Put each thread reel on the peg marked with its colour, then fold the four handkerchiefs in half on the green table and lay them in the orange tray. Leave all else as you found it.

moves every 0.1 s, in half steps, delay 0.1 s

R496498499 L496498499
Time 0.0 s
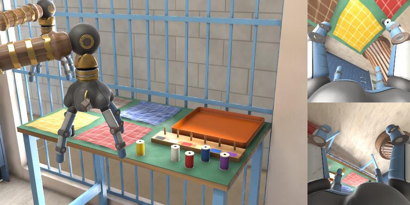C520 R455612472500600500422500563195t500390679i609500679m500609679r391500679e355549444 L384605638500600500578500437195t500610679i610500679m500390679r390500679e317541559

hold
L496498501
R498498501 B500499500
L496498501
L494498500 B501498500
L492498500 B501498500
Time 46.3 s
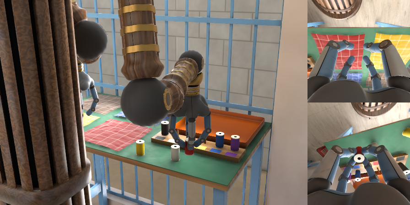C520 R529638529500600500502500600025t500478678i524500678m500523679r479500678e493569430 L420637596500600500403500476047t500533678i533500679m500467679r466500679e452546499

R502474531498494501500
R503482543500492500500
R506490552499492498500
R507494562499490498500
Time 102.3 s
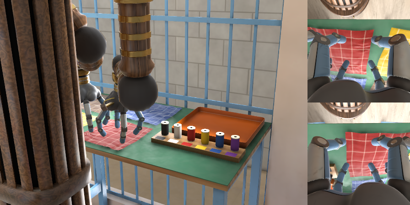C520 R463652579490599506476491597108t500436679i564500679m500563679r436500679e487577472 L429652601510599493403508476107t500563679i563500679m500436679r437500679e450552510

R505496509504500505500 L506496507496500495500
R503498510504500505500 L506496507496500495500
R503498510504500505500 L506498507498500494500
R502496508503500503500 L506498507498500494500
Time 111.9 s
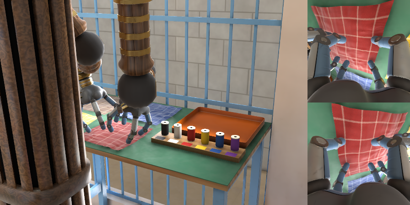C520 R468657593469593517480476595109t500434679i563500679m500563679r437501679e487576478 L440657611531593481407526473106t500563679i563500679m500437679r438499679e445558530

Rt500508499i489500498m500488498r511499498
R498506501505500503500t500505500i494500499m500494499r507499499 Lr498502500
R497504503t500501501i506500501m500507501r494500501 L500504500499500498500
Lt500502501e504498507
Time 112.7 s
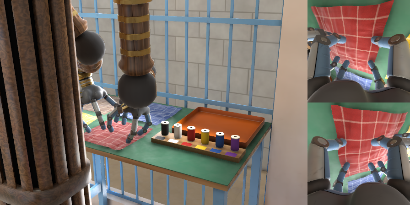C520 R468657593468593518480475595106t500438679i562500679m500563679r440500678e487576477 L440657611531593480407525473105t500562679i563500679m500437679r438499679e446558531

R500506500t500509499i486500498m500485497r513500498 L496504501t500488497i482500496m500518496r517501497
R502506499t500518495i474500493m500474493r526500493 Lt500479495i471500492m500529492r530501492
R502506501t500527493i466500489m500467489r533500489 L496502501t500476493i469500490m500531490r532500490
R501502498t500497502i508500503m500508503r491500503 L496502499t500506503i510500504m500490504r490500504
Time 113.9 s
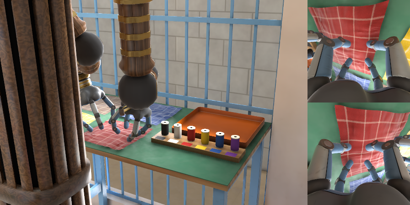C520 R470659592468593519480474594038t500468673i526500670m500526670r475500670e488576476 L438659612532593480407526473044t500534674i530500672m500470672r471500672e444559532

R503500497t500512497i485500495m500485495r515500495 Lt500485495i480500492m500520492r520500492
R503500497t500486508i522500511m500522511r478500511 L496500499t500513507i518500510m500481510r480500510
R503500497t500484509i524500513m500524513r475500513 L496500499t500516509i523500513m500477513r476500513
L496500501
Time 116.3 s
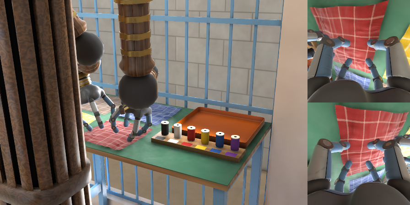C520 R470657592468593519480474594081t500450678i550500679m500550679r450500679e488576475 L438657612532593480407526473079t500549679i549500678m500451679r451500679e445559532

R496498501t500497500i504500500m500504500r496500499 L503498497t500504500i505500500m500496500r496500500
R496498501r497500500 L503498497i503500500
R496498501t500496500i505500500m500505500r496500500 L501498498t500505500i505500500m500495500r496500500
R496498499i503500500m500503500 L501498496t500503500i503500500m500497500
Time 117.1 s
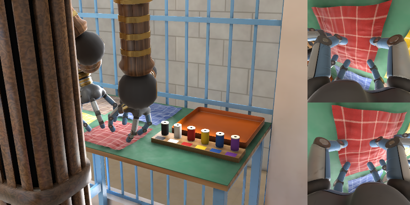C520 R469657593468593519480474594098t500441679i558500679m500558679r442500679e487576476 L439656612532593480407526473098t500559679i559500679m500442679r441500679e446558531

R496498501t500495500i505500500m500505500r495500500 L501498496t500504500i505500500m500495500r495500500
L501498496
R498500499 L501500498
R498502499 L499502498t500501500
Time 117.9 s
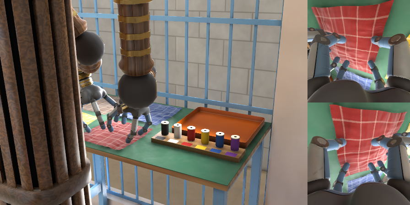C520 R468657593468593519480474594106t500437678i563500679m500563679r437501679e487576477 L440657611532593481407526473106t500562678i563500679m500437679r437499679e446558530

R501510498t500506500i491500499m500491499r509499499 L498506501t500494500i491500499m500509499r509501499
R501510498t500513498i480500496m500480496r520499496 L498508501t500487498i480500496m500520496r520501496
R502512499t500522495i468500491m500468491r532498491 L499510502t500478494i468500491m500532491r532501491
R502512501t500520496i475500493m500475493r525500493 L501510502t500476493i469500490m500531490r531500490
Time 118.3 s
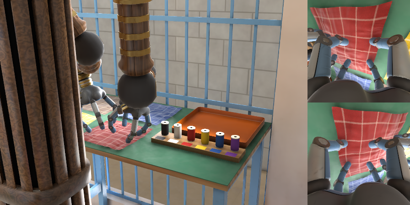C520 R468659593468593518480475595073t500451676i543500675m500544675r457500675e487576477 L439659611531593480407526473072t500548676i544500675m500456675r456500675e445559531

Rt500492503i513500504m500513504r487500504 L498504501t500508503i513500504m500487504r487500504
R501500496502500499500t500489505i519500507m500519507r481500507 L496498499t500514506i521500508m500479508r479500508
R502500493t500485505i519500506m500519506r481500506 Lt500514505i522500507m500478507r478500507
Ri505500501m500505501r492500502 L495502497i506500502m500494502r492500503
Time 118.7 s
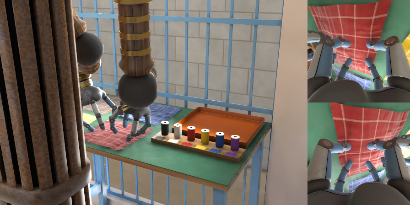C520 R469659593468593519480474594078t500454677i552500679m500552679r452501677e487576477 L439659612532593480407526473078t500546677i552500679m500448679r452499677e445559532

R504508493t500487503r493499502 L496506499t500510503m500499500r493501502
Rt500489504i498500500m500498500r495499502 L494506500t500507503i498500500m500502500r496501502
Rt500488504r495498502 Lt500508503r495501502
R506510492t500493503i498500500m500498500r498499502 L492506502t500505503i497500500m500503500r498502502
Rt500499501i495500499m500495499r503499500 L492508502t500501501i495500499m500504499r502502500
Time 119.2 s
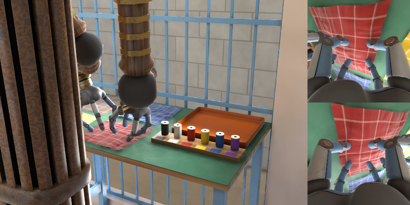C520 R469658593468593519480474594079t500454678i551500679m500552679r451501678e487576477 L439659612532593480407526473077t500545677i552500679m500449679r452498678e444559532

R506512492t500506499i487500497m500487497r511499498 Lt500495500i487500497m500512497r510502498
R506512492t500511497i480500494m500479494r519498494 L494508502t500490497i480500494m500520494r518503495
Rt500514496i478500492m500478492r522498492 L495506504t500488496i479500493m500522493r521502493
R504506499t500493503i506500503m500506503r493499503 Lt500507503i506500503m500495503r493501503
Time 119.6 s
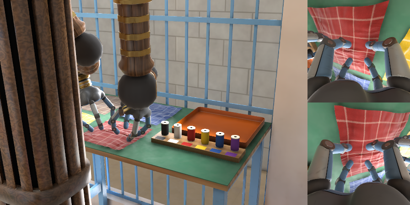C520 R470660591468593518481475595053t500463675i536500675m500536675r465501675e487577476 L438659612532593480407526473054t500537675i536500675m500464675r465500675e443560532

Rt500487505 L496500499m500487505
Rt500484505 L497500497
R502504493t500485505r490500503 Lt500512504r491500503
Rt500485504r491500502 Lt500513504r490500503
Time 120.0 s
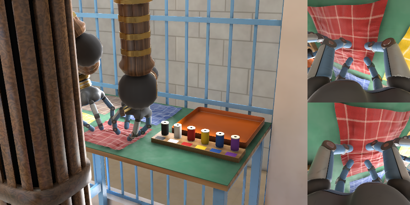C520 R470659592468593519480474594064t500461676i544500679m500545679r460500677e488576476 L438659613532593480407526474063t500538676i545500679m500455678r461500677e444559532

R500500500t500485505r490499503 L500500500t500514504r489500503
Rt500484505r490499503 Lt500515504r488500503
R499504496t500486504r492499502 Lt500514504
L495504497t500513504r490500502
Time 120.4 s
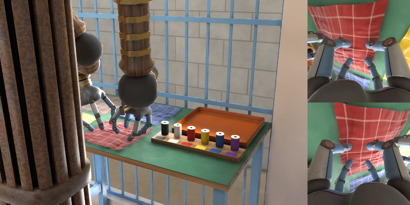C520 R470658593468593519480474594070t500456678i545500679m500545679r455500679e487576477 L438659613532593480407526474068t500543677i545500679m500455678r457500678e444559532

Rt500487503 Lt500513504
Lt500513504
R500504494t500487503r495500501 L495504497t500514504
R500502494t500495502i498500500m500498500r499500501 L497502497t500506503i498500500m500501501r497500502
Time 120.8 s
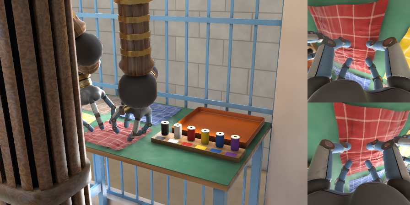C520 R470658593468593519480474594072t500453679i545500679m500545679r452500679e487576477 L438658613532593480407526474070t500545679i545500679m500455678r453500679e444559532

Rt500502500i495500499m500495499r505500499 L496502499t500499500i495500499m500503499r503500500
R502504491t500512497i485500495m500485495r517500495 L494504500t500490496i485500495m500514495r515500495
R502504493t500521492i473500488m500473488r529500488 L494504500t500480492i473500489m500527489r528501489
R501502498t500523490i471500486m500471486r531500486 L496502499t500475489i468500484m500533484r534501484
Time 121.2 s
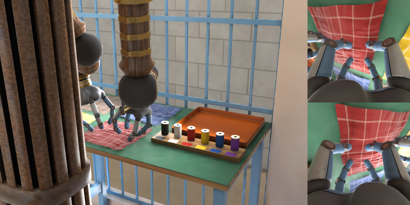C520 R471659592468593519480474595046t500465676i530500674m500530674r468500674e488577476 L437659613532593480407526473047t500534675i531500674m500468674r467500674e444560532

R501500498t500515494i480500491m500480491r521500491 L496500501t500482492i476500488m500524488r525500488
R503500495t500488507i517500510m500517510r484500510 L496500501t500513508i517500510m500483510r484500510
R503500495t500485509i519500513m500519513r481500512 L496500501t500517510i522500514m500479514r479500514
R503500497t500489507i517500510r484500510 L496502499t500513508m500482511r483500511
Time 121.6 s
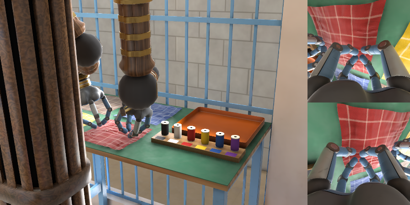C520 R471659591468593519480474594043t500466677i528500676m500528676r471500676e488576475 L437659613532593480407526473041t500533677i527500676m500472676r471500676e443560533

R501500498t500498501i503500502m500503502r497500502 L496502499t500502501i503500502m500496502r497500502
R501502498t500506498i491500497m500491497r509500497 L496502501t500495498i491500497m500508497r508500497
R503504497t500513494i480500491m500480491r521500490 L496502501t500487494i478500490m500521490r521500490
R503502497t500516493i477500488m500477488r524500488 L496502501t500479489i469500482m500530483r531500482
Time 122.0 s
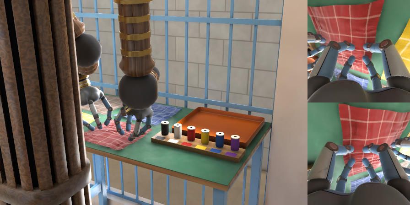C520 R472659591468593519480474594032t500471676i523500675m500523675r476500675e488576475 L436659614532593480407526473032t500528675i523500674m500476674r476500675e442560533

R501500496t500516492i478500487m500478487r523500487 Lt500482491i475500485m500525485r526500485
R501500496t500490505i513500508m500513508r486500508 L496500499t500512507i516500510m500484510r484500510
R503500497t500490508i515501511m500515511r485501511 L496500499t500513510i518498513m500485512r483498513
R503500497 L496500501t500509507
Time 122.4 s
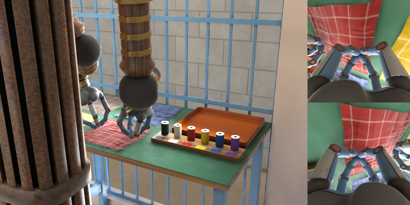C520 R473660591468593519480474594029t500473677i521500676m500521676r479500676e488576475 L435660614532593480407526473029t500527677i520500676m499478676r479500676e442560534

Rt500500502 Lt500499502
Rt500501500i498500499m500497499r502500499 Lt500497499i493500497m501506497r507500497
Rt500506497i489500495m500489495r511500495 Lt500494497i487500494m501512494r513500494
Rt500510496i484500492m500484492r516500492 Lt500500501i502500501m500498501r498500501
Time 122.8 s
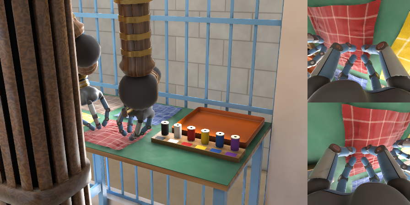C520 R473660590468593519480474595027t500475677i521500677m500521677r478500677e488576475 L435660614532593480407526473023t500523677i519500676m500480676r481500676e442561534

Rt500507496i489500494m500489494r512500494 L499500498i507500503r493500503
Rt500495504i510500505m500510505r490500505
Rt500493505 Lt500503502m500497501
Lt500504501
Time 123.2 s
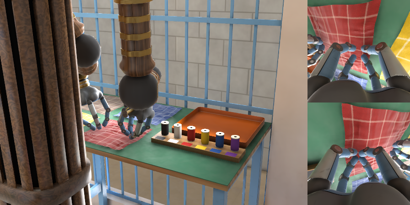C520 R473660591468593519480474594025t500477678i521500677m500521677r479500677e488576474 L435660614532593480407526473029t500523678i525500679m500475679r476500679e442560534

R499498498 Lt500504501
Rt500497500m500502500
Rt500497501 Lt500504502r498500501
Lr497500501
R496500493 L496500493t500504503
R489500482 L488500480t500505503
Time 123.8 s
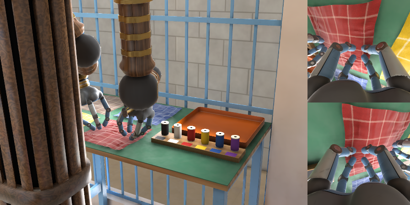C520 R473659590468593519480474594031t500475679i525500679m500526679r475500679e488576474 L435660614532593480407526473030t500524678i526500679m500474679r475500679e442560534

R482500472t500497501 L481502470
R479500468 L478502466r499502500
R482500474 L482502472t500506502
hold
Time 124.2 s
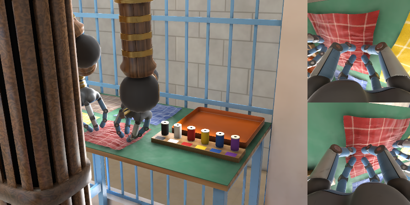C520 R469659584468593519480474594032t500474679i525500679m500526679r474500679e489577468 L432660608532593481407527473031t500525679i526500679m500474679r473500679e442560529

Lt500506502
Lr500501500
R500500500 Lr501501500
L497502497
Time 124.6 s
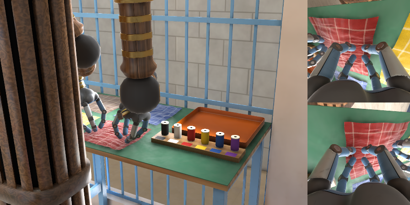C520 R469659584468593519480474595032t500474679i525500679m500526679r474500679e489577468 L432659608532593480407526473031t500526679i526500679m500474679r473500679e442560529

R500498500
R501496502 L498500499
R501496504t500498501 L499500502
R504498505 L501500504r501499500
R504500505t500501500 L502502506
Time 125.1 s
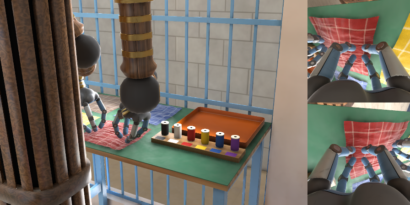C520 R469659585468593519480474594034t500472680i525500679m500526679r474500679e489577469 L432659608532593480407526473033t500527679i526500679m500474679r474501679e442560530

R504498507t500502499 L502502508
R504500507 L503502510
R502500506 L502502508t500502501
R502500506 L504504507t500501501
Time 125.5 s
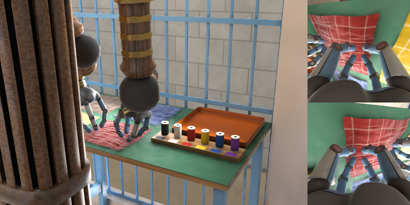C520 R470659586468593519480474594032t500474679i525500679m500526679r474500679e489577470 L433659610532593480407526473034t500528680i526500679m500474679r475500679e442560531

R504498505 L504504507
R504498505 L504502507t500500501
R502498508 L506502507
R502498508 L506504507
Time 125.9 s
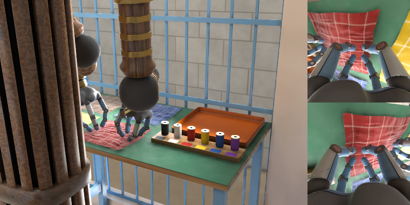C520 R471659588468593519480474594032t500474679i525500679m500526679r474500679e488577472 L433659612531593480407526473033t500528680i526500679m500474679r475500679e442560532

R504500505 L506504507t500499500
R504500505 L506502509
R504500505 L506502509
R504498505 L504502507
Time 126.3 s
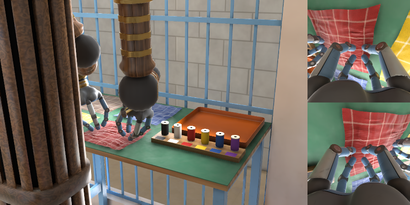C520 R472659590468593519480474594032t500474679i525500679m500526679r474500679e488577474 L434659613531593480407526473032t500526679i526500679m500474679r475500679e442561533

R503498503 L504502505t500501500
hold
hold
hold
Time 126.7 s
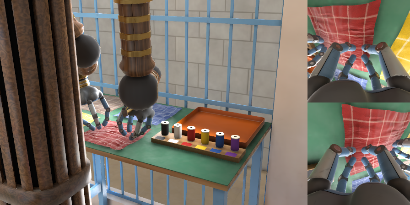C520 R473659590468593519480474594032t500474679i525500679m500526679r474500679e488577474 L435659614532593480407526473032t500526679i526500679m500474679r475500679e441561534

R500502500
R500504500 L500504500
R498504499 L500506500
R500506500 L502508499
R505506509 L502508501
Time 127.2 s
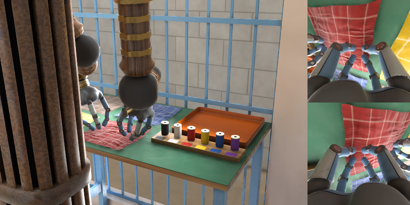C520 R473660590468593519480474594032t500475678i525500679m500526679r475500679e488576475 L435660614532593480407526473031t500525678i526500679m500474679r475500679e441561534

R510504520t500499501 L505506503r499501500
R516504527r499500500 L506506507
R515504525 L506506507t500503501
R511504516t500498502r498500501 L506506507
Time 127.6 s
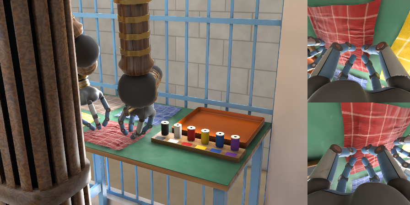C520 R475660595468593519480474595031t500476678i525500679m500526679r475500678e487576480 L435660615531593480407525473031t500525678i526500679m500474679r475500678e441561535

Rt500497502 L506506507t500503502
L504506507
L504506507r498500501
Rt500496502r498501501 L506506507
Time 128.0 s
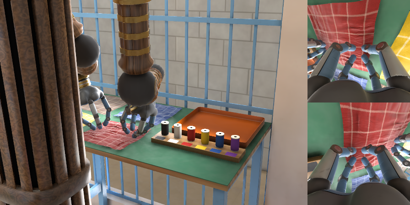C520 R476660596468593519480474595031t500476678i525500679m500526679r475500679e487576481 L436660616531593480407525473031t500525678i526500679m500474679r475501678e441561536

L506506507r498499501
Rr497501501 L506506507t500503502
Rt500495502 L506508507
L506508507t500503502
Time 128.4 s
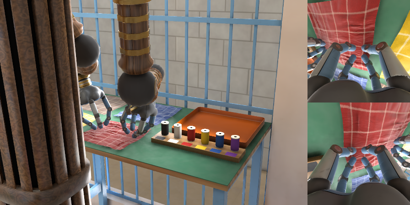C520 R476660596468593519480474595031t500476679i525500679m500526679r475500679e487576481 L437660617531593480407525473031t500525679i526500679m500474679r474500679e441561536

Rt500495502 L506508507
Rt500495502 L506508507
Rr498500500 L506508509t500503502
Rt500494502 L506508509r499500501e502498508
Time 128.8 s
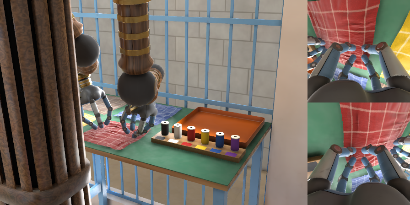C520 R476660596468593519480474595031t500475678i525500679m500526679r474500679e487576481 L437660618531593479407525473032t500526679i526500679m500474679r474500679e441561537

L504508507e504498507
L506508507
L506508507
hold
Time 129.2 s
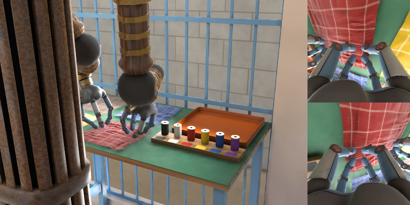C520 R476660596468593519481474595032t500475678i525500679m500526679r473500678e487576481 L438659619531593480407525473032t500526679i526500679m500474679r474500679e442560539

Rt500494503r499499501 L503508503
Rr500499501
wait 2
R501502498 L503504503
R501498498t500492503i503500500m500503500r497500501 L502500501t500506501i502500500m500498500r496500500
R499496496t500485502i509500500m500508500r492500500 L502498499504500499500t500512501i508500500m500492500r491500500
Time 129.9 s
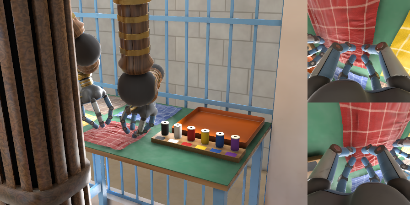C520 R476659596468593519481474595033t500473679i525500679m500526679r473499679e487576481 L438659619531593480407525473032t500526679i526500679m500474679r474500679e442560538

R496492495499500496500t500479501i514500500m500513500r487500499 L499494496504500501500t500519500i513500500m500487500r487500499
R496490493496500495500t500474500i517500500m500517500r484500499 L496490493505500503500t500525500i517500500m500483500r484500500
R494490493496500493500t500474498i517500500m500517500r483500500 L497490490505502505500t500527498i518500500m500482500r484500500
R494494493495500491500t500481498 L497492490506502509500t500520498
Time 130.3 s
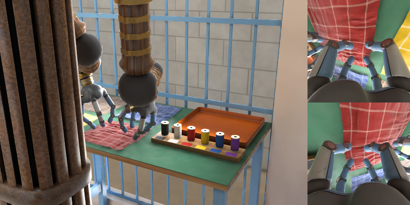C520 R476658596471594517480476595073t500448680i541500679m500541679r459500679e487576480 L438658619530594482407524474069t500549679i540500679m500460679r459500679e443560535

R493496496495500491500t500502499 L497496490507500511500t500501500i507500500
R493498496495500489500t500511500 L499498490507500511500t500491501
R494498493493500489500t500512500 L499498490505500511500t500489501r499500500
R494498493493500489500t500506500 L497498490505500511500
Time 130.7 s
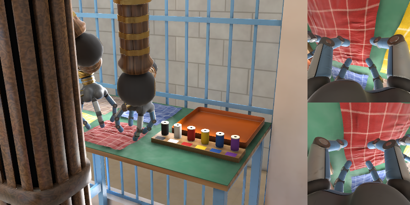C520 R475657594478597513478482596084t500446679i549500679m500550679r450500679e486576481 L438657617522597487405518475084t500554679i550500679m500450679r451500679e445559528

R493498496493500489500 L497498490507500511500
R492498494493500489500 L499498490507500511500
R492498494495500489500 L497498488507500511500
R494498493495500489500 L497498490507500511500
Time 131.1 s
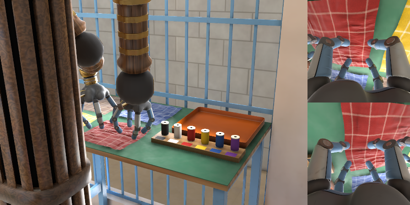C520 R474657593486599509477488597080t500450679i550500679m500550679r450500679e485576483 L437657616514599492404512476080t500550679i550500679m500450679r451500679e446557522

R494498493493500489500 L499498490507500511500
R492498494493500489500 L499498490505500511500
R493498496493500489500 L497498490505500511500
R493500496495500491500 L497500490506500509500
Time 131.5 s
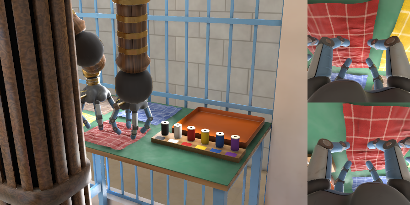C520 R473657592494600504477495597080t500450679i550500679m500550679r450500679e484575486 L437657614506600497403505476080t500550679i550500679m500450679r451500679e447556517

R495504495496500493500 L498502492506500507500
R496506495496498495500 L498504494504500507500
R497506497497500497500 L500508494
R498508499 L501510496501500502500
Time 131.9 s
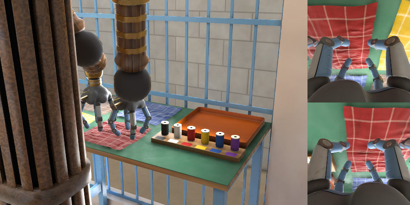C520 R472658591499600501476499597080t500450679i550500679m500550679r450500679e483575488 L436658613501600500403501476080t500550679i550500679m500450679r451500679e447555514

R498508499499500498500 L498508499
R498506499 L498504499
R498504499 L499504498
hold
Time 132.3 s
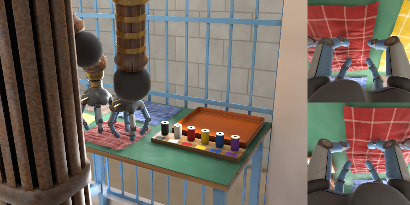C520 R472659591500600500476500597080t500450679i550500679m500550679r450500679e482575488 L436659613500600500403500476080t500550679i550500679m500450679r451500679e446556514

hold
hold
R499502498 L499502498
R499506498 L499506498
R500506500 L498510499
